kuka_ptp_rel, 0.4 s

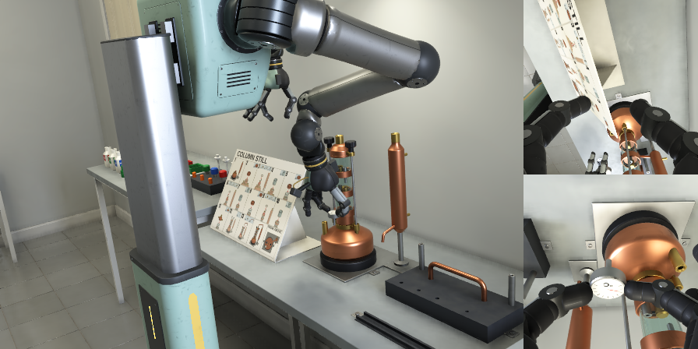R joints 70 15 -116 122 -78 -49 106, 329 -58 190, 29 2 -96, -6 100 1, 25, tips 0 -24 129, 23 78 145, 0 19 130, -23 78 145. L joints 119 61 -123 120 -76 8 -53, 446 325 402, 0 -1 -100, 94 -33 1, 35, tips 0 27 144, 23 -102 129, 0 -26 146, -23 -98 133. Torso joints 919. Base. Camera -519 -1119 674, 50 83 -26, 83 -54 -11

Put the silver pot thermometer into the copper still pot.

R: PTP_REL {A1 5.14, A2 -14.35, A3 -2.46, A4 -13.72, A5 6.83, A6 10.40, A7 -1.10}
R: GRIP(10.1)
L: PTP_REL {A1 -0.08, A2 -0.26, A3 0.06, A4 0.12, A5 0.04, A6 -0.05, A7 0.36}
L: GRIP(35.2)
